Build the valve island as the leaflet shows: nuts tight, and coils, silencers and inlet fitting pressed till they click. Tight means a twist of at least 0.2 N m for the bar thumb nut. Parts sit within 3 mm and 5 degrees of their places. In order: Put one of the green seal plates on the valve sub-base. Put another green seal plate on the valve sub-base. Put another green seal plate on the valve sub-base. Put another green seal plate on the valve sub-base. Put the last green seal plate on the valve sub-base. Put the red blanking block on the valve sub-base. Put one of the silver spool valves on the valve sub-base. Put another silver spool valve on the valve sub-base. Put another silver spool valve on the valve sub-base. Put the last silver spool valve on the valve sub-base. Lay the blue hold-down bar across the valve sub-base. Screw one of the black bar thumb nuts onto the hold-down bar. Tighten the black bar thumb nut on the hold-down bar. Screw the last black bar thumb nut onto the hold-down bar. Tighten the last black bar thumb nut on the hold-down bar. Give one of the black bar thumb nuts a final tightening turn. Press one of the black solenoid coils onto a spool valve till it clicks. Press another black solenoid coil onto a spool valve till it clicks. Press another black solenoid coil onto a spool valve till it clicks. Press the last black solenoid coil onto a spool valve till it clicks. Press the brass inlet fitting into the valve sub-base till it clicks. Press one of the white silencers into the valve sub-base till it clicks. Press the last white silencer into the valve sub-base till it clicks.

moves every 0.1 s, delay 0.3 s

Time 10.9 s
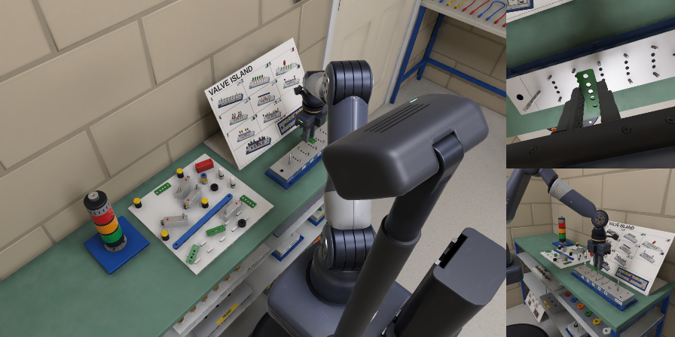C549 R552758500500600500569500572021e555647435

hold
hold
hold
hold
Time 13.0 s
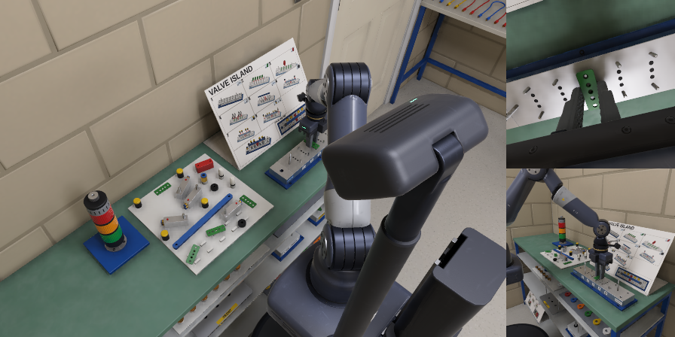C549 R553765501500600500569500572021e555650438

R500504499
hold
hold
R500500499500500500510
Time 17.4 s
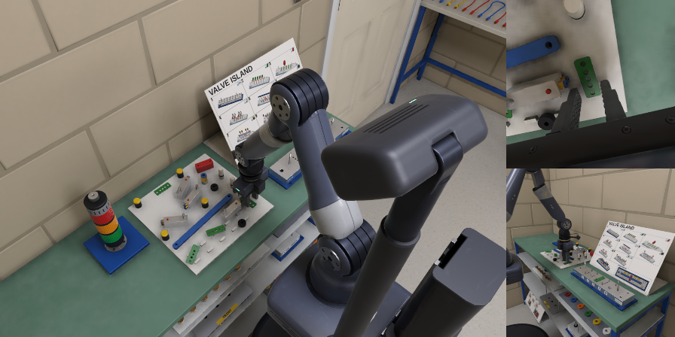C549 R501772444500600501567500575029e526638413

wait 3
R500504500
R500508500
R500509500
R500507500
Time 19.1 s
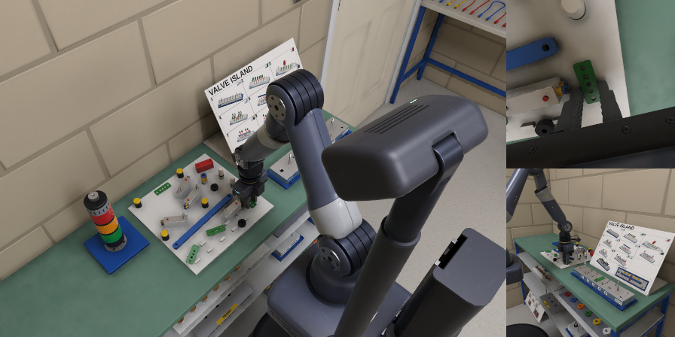C549 R500775444500600500566500575022e524640416

hold
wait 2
R501492500
R502481500
R503465501
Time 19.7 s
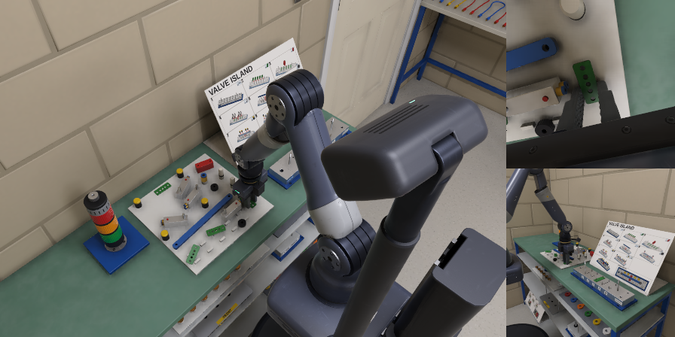C549 R501775445500600500567500575021e524640416

R506453505
R514451513
R524457522500501500500
R533467532
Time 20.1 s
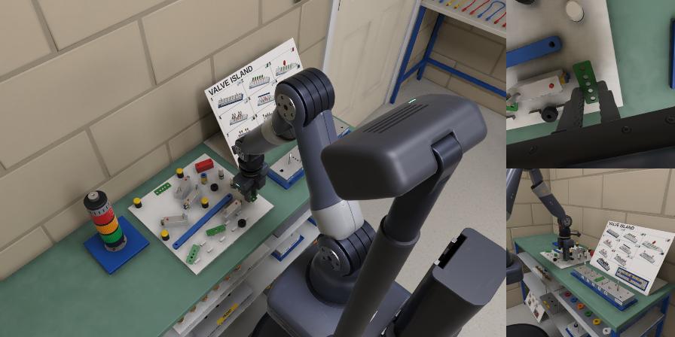C549 R502761446500600500566500575021e531633407

R539479538500502499500
R544489543
R545497544500501499500
R544501543500501499500
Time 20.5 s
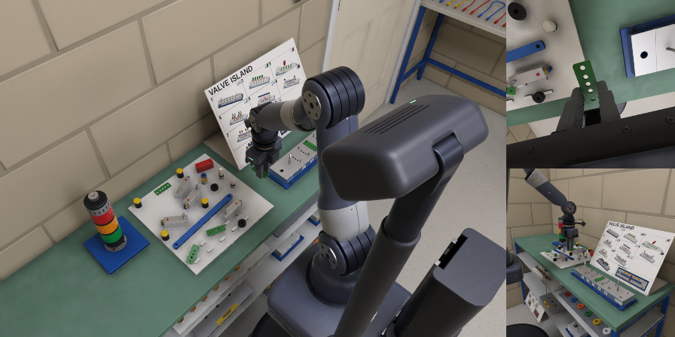C549 R512748456499600500567500574021e540629403

R541503541
R536510536501501500500
R529518529501502500500
R516528516
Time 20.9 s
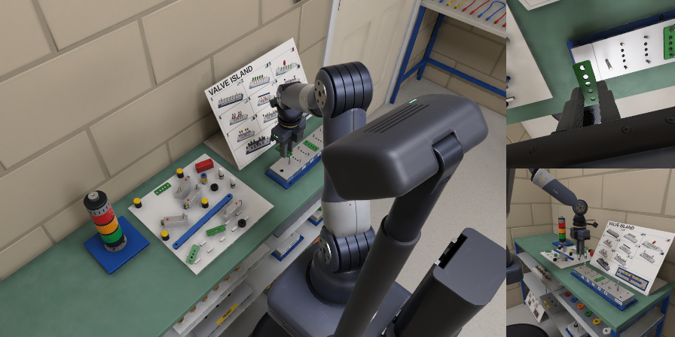C549 R531746475500600500569500573021e546631412

R505535505
R500531500
R500520499
R500510499
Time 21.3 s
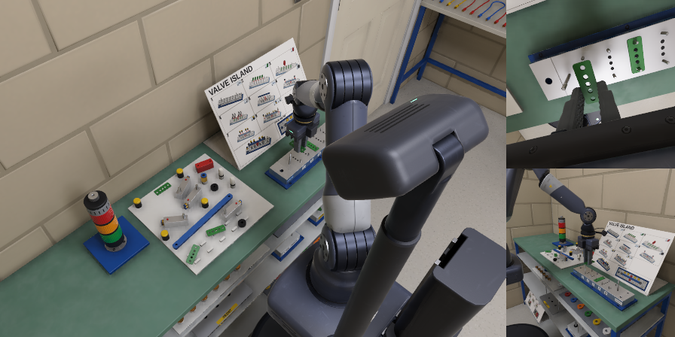C549 R541755485500600500570500572021e550637423

hold
hold
hold
R500500499
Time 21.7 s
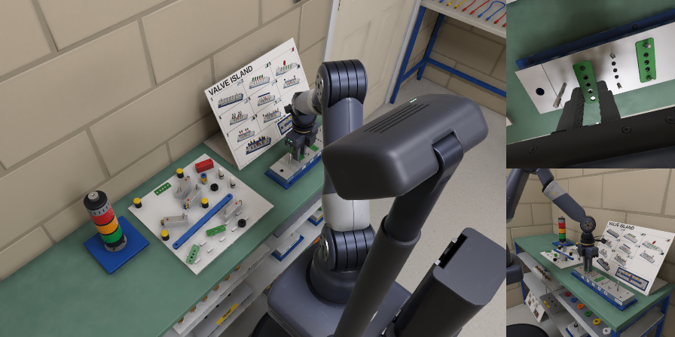C549 R541763485500600501570500572021e549641428

R499501498
R499503498
R499504498
R500505499
R500506499
R500506500
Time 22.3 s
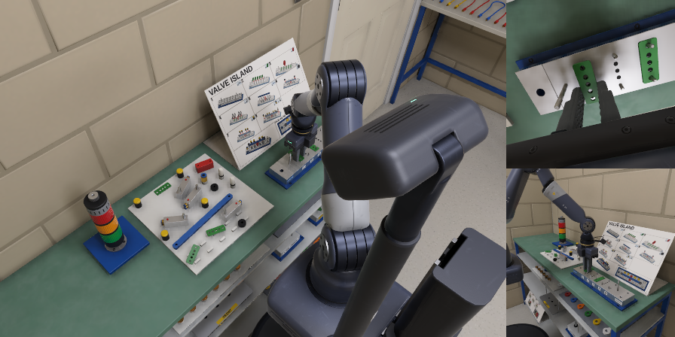C549 R540764484500600501570500572021e549642429

R500505500
R500504500
hold
hold
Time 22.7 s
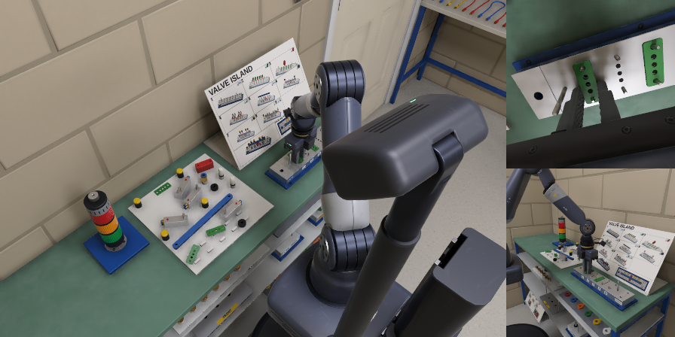C549 R540767484500600500570500572021e549643430

hold
R500499499500500500510
R500499499500500500504
hold
R500500499
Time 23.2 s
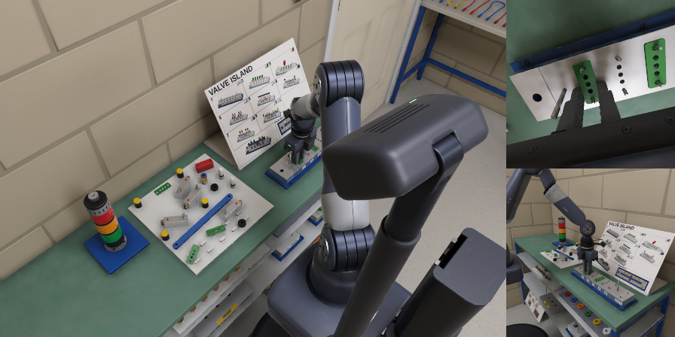C549 R540768484500600500570500572021e549644431

hold
hold
hold
hold
R500489499
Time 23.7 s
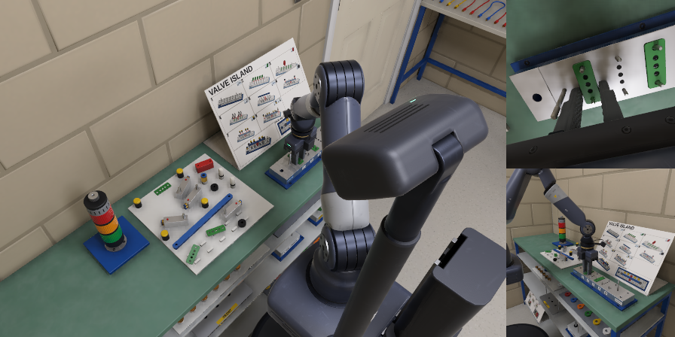C549 R540768484500600500570500572025e549644431

R500477499
R501462499
R500452498500499500507
R492453491500495500500
R482464482499491500500
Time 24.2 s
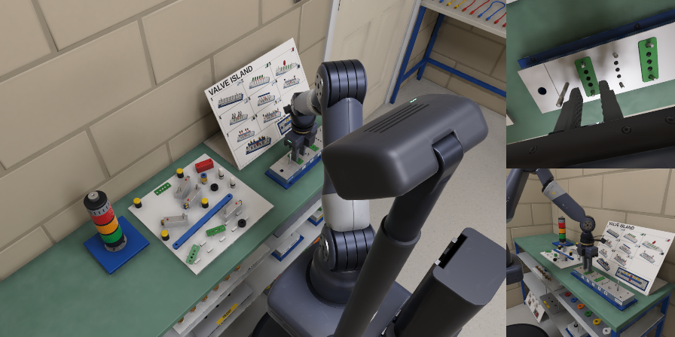C549 R540761484500600500570500572025e549641428

R470481470499484500500
R461496460500479500500
R456503454500477500500
R454505453500476500500
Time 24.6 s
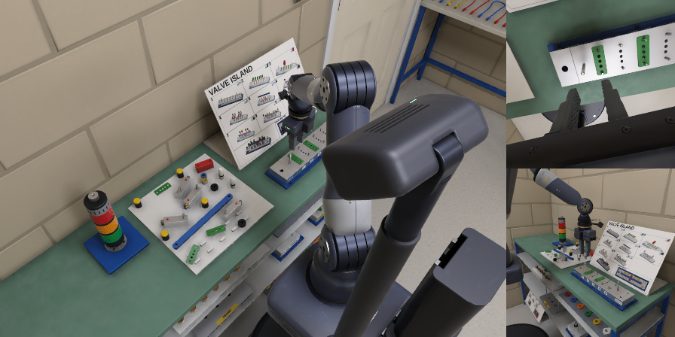C549 R535743479500600500562500578032e549633415

R453506453499475500500
R453506452499475500500
R452507451499475501500
R454507453499476501500
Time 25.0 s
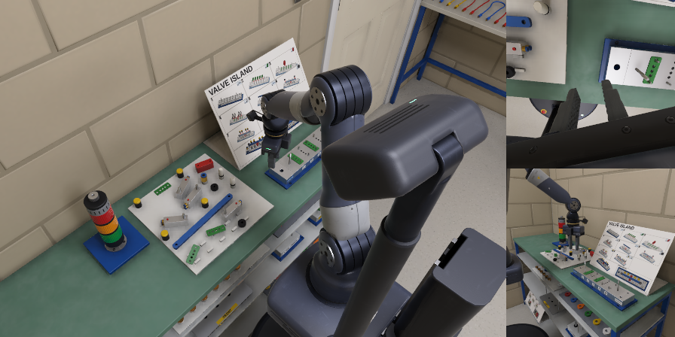C549 R513745457501600500527500596032e542628402

R454510454500476501500
R456514455500477501500
R460520460499479501500
R465526465499481501500
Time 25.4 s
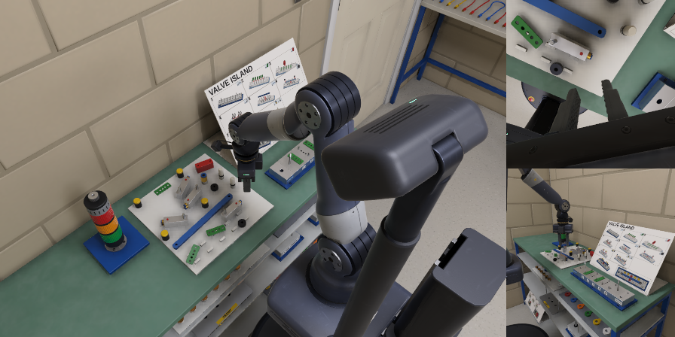C549 R496748439501600500495500600032e537628397

R473533474499486501500
R482538482499490501500
R491533491
R497523497
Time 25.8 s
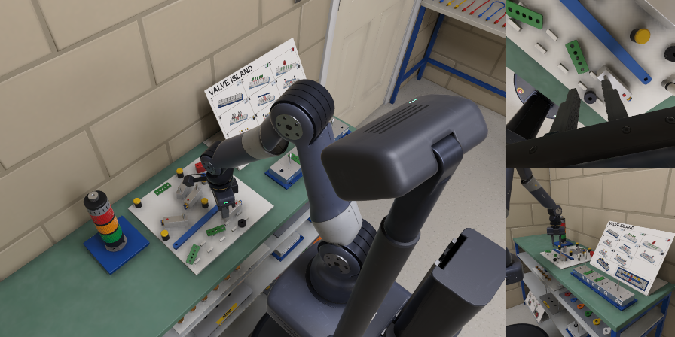C549 R478759421500600500463500593032e522632395

R500510500500500501500
R501503500
R501500500500500500500
hold
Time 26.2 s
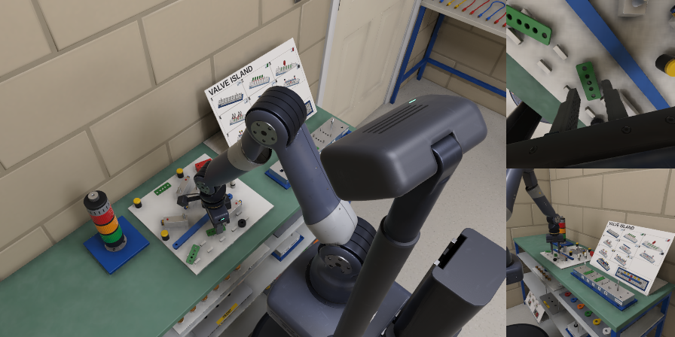C549 R476769419500600500460500591032e514637398

R501500500
R502504500500501500500
R504508500501501499500
R503509501
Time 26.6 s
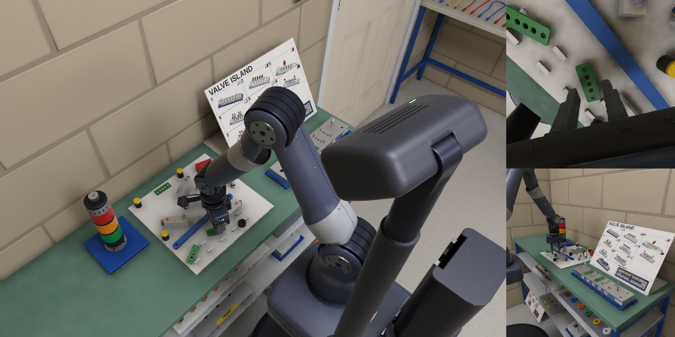C549 R476770419500600500459500591032e513638398

R501507500
R501504500
hold
hold
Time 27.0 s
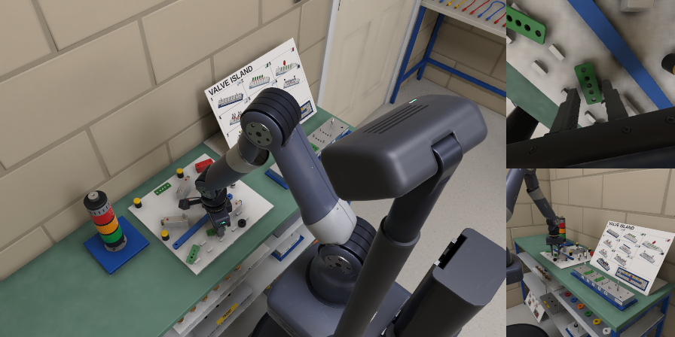C549 R477773419501600500460500592032e511639399

R501499500500501500468
hold
hold
hold
hold
